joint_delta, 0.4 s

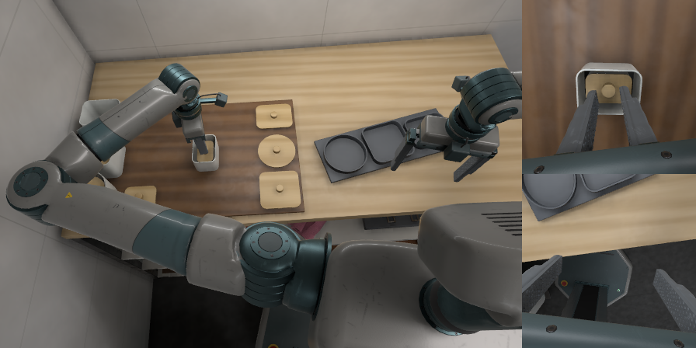R joints 99 24 -76 133 -72 97 -69, 382 -59 224, 0 0 -100, 0 -100 0, 128. L joints 66 89 -68 122 89 -89 -32, 414 513 91, 0 0 -100, -91 -42 0, 30. Torso joints 698. Base. Camera -28 209 922, 42 13 -90, 22 -97 -4

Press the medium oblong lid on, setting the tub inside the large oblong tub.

R500500500500500500501500 L490603493509529536426508 B500500500
